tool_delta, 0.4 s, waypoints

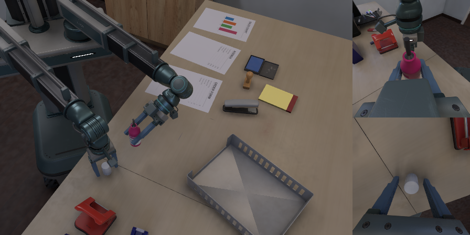R -214 987 554, 1 100 0, -84 1 -54, 58. L -122 873 615, -70 52 -49, -58 -1 82, 37. Camera 1009, 3 78 63, 100 -3 0

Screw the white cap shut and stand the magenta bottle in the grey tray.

R501501500500500500484 L500500500500500500492
